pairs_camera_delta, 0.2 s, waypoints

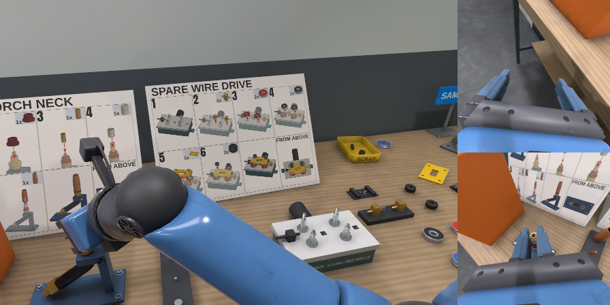R -233 112 487, -68 27 68, 57 -39 72, 17. L -291 399 313, -78 39 49, 30 -45 84, 94. Base. Camera 479, -1 -88 -47

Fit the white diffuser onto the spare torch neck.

R: position x=+0 y=+0 z=+0 grip=+14 | L: position x=+0 y=-1 z=+0 | base forward=+0 left=+0 turn_left=+0.1
